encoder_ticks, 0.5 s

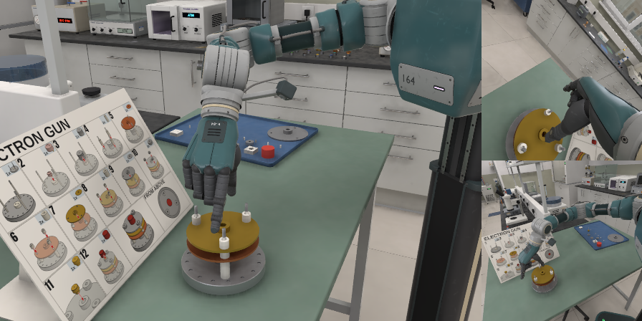R joints 76 31 -78 99 69 -60 17, 553 56 160, 0 1 -100, 61 79 1, 70, tips 15 -12 123, 15 103 125, 6 43 74, -10 40 66, -21 39 60. Torso joints 751. Base. Camera 805 635 523, -40 -82 -41, -90 44 -1
2918,2395,1156,3178,2836,1363,2238,70,15,-12,123,15,103,125,6,43,74,-10,40,66,-21,39,60,751,0,0,2048

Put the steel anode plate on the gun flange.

2922,2465,1148,3245,2877,1378,2197,49,15,3,124,15,91,126,7,44,74,-10,40,66,-21,39,60,749,0,0,2048
